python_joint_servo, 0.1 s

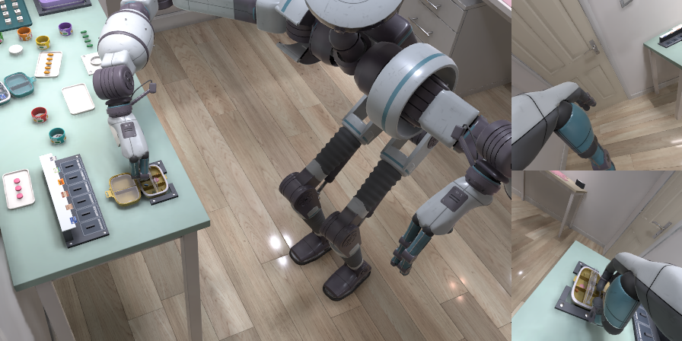R joints 119 64 -87 112 103 -53 -28, 679 -196 832, 2 3 -100, 33 94 3, 5, tips 24 39 133, 27 76 135, 9 54 93. L joints -10 71 92 132 94 -98 24, 420 511 1088, 0 0 -100, -100 0 0, 119, tips 21 14 152, 30 -130 154, 6 -130 154. Torso joints 287. Base. Camera 1146 823 2066, -44 -50 -74, -79 62 4
right.servo_j([2.073, 1.115, -1.514, 1.962, 1.798, -0.920, -0.493])
right.gripper.move(0.005)
right.move_thumb(0.024, 0.039, 0.133)
right.move_index(0.027, 0.076, 0.135)
right.move_middle(0.009, 0.054, 0.093)
left.servo_j([-0.182, 1.244, 1.606, 2.309, 1.641, -1.704, 0.415])
left.gripper.move(0.119)
left.move_thumb(0.021, 0.014, 0.152)
left.move_index(0.030, -0.130, 0.154)
left.move_middle(0.006, -0.130, 0.154)
torso.move(0.287)
base.move(0.000, 0.000, 0.000)

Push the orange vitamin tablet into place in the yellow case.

right.servo_j([2.096, 1.043, -1.493, 1.904, 1.824, -0.977, -0.509])
right.move_index(0.026, 0.076, 0.135)
left.servo_j([-0.183, 1.244, 1.603, 2.307, 1.640, -1.702, 0.414])
